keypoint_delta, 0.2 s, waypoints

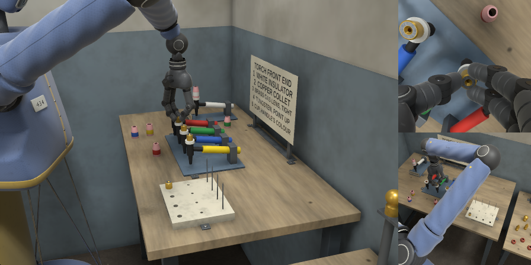R -84 476 1353, -1 100 0, -82 -1 58, 4, tips 0 -14 175, 15 13 177, -15 13 176. Base. Camera 611, -1 37 93, 100 2 0

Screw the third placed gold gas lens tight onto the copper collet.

R499500501498499502507499499t500529483i500479491m500480491 B500500500
